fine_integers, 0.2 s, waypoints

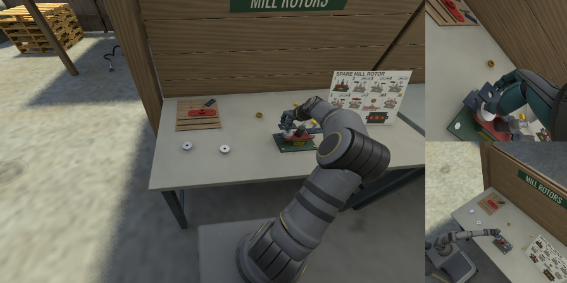R 556 -253 130, 0 -4 -100, 100 0 0, 29, tips 12 18 104, 17 59 105, 3 60 105. Base. Head -6 49. Camera 18 150 670, 66 -6 -75, -10 -100 0
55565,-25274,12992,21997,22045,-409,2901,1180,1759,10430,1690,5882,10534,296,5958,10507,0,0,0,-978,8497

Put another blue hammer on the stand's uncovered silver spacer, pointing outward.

55555,-25285,12684,21993,22037,-411,1456,1530,4920,9310,1696,3831,9836,341,4957,10181,7,0,0,-1005,8487
